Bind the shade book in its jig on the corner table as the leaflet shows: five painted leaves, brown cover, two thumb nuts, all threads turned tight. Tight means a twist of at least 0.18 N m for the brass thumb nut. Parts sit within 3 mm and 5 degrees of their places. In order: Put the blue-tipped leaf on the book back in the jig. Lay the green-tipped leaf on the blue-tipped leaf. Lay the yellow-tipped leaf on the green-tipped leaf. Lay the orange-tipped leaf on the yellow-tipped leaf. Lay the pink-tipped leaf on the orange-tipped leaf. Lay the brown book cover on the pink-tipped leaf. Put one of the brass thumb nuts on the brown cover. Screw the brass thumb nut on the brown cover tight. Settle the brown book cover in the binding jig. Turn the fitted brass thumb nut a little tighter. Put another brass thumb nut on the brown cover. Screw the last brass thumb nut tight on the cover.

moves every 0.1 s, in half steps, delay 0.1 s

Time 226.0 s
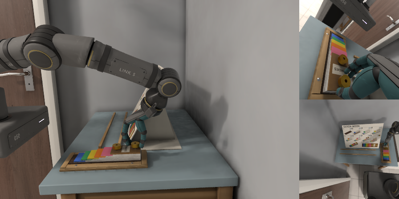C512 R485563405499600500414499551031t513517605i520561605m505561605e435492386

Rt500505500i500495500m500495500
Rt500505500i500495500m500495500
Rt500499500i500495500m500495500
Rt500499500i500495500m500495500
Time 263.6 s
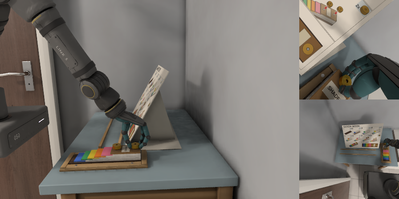C512 R485564405500600501600500501018t512523604i521552606m506555605e415452395

hold
hold
hold
hold
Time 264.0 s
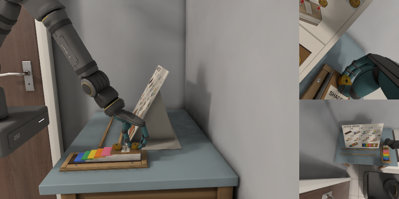C512 R485563405500600500599500487018t512523604i521552606m506554605e415452400

hold
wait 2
R500498500500494500500t502508498i499496498m500496498
R501500502500482500500t500501500i500499500m500499500
R501500502500450500500t500499500i500501500m500501500
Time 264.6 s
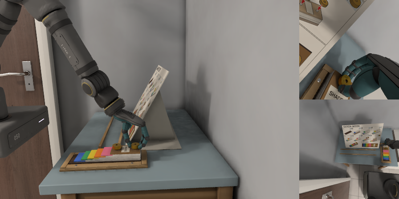C512 R485563405500600500599500488018t512523604i521553605m506555605e415452399

R499502503501418502500t500498500i500501500m500502500
R500500500501388502500t500498500i500502500m500502500
R502498499502374499500t500497500i500503500m500503500e478582318
R503496497501366497500t500495500i500510500m500506500
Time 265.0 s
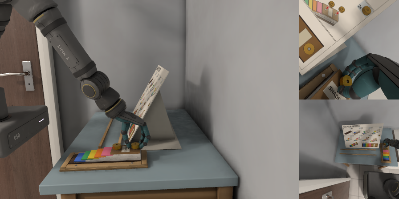C512 R485564406499600499594502535023t512520604i521554605m506557606e414458376

R503494497503364497500t500495500i499511500
R503496497504362499500t500498500m500503500
R500498496502362499500i499501500
R500500496500362500500i500498500
